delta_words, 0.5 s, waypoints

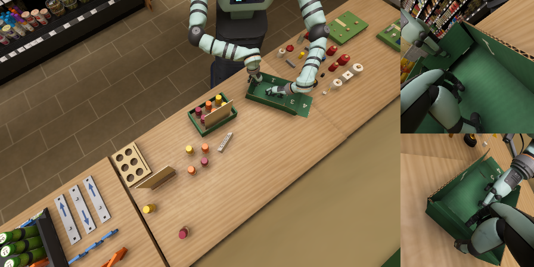R 238 902 610, -29 95 14, 85 33 -41, 14, tips 13 26 104, 13 68 105, 5 37 62. L 369 955 547, 0 100 0, 96 0 -28, 29, tips 14 -10 91, 13 -69 91, 5 -36 63. Base. Camera 956, -6 95 32, 100 6 0

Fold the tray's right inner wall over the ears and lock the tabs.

R left 3 down 3 tipnear 6 tipright 12 close 5t500506500i500501501m500500500 L right 3 down 10 tipaway 0 close 1t497501499i500503501m500500500 B500500500
